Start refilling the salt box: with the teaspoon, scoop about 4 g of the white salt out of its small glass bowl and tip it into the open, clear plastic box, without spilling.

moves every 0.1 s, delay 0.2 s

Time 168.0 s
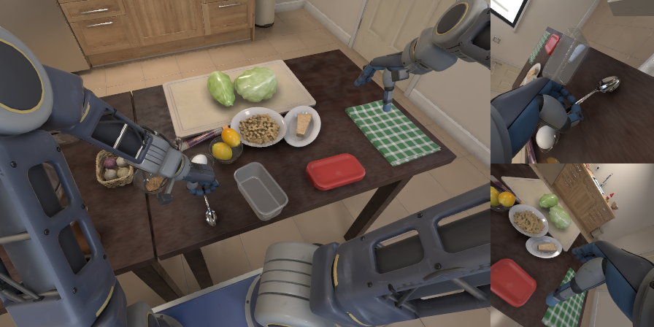C552 R573592374500600500467500594081t513490603i518589604m503590605r489590602e571533271 L473653345495600498406495467000t515469590i516454591m505463556r492465550e436535301

L500513498e489511510
L500510499e490509508
L500507500t500498499i500502500e493507506
L500503499t500499500i500501500e496504503
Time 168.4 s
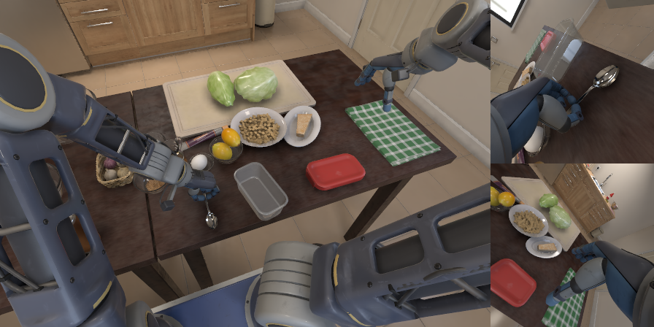C552 R573592374500600500467500594081t513490603i518589604m503590605r489590602e571533271 L473659345495600498406495467000t515469590i516454591m505463556r492465550e432540306

Lt500501500i500499500e498501501
L500500499t500503500i500497499
Lt500505500i499495500
Lt500504500i499495500m500500502r500500501
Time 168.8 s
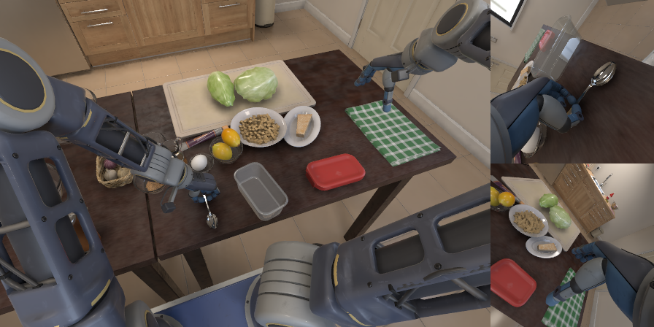C552 R573593374500600500467500594081t513490603i518589604m503590605r489590602e571533271 L473661345495600498406495467000t515470590i516453591m505463556r492465550e431541306

Lm500500504r500501503
Li500498500m500500505r500501504
L500498499t500502500i500497500m500500504r500501504
L500495499m500500502
